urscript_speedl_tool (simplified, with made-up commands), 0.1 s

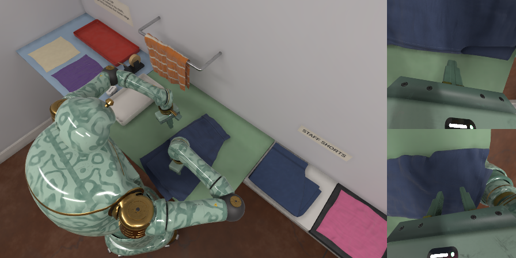R -62 1026 392, -1 100 -1, -49 -1 -87, 40. L -124 1028 626, 7 99 -12, -83 0 -55, 0. Base. Camera 1129, 0 86 51, 100 1 0

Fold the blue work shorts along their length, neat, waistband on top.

right: speedl(in_tool([0.000, 0.000, 0.000, 0.00, 0.00, 0.00]), a=5)
right: rq_move(163)
left: speedl(in_tool([0.000, 0.000, 0.000, 0.00, 0.00, 0.00]), a=5)
left: rq_move(254)
set_base([0.000, -0.001, -0.53])
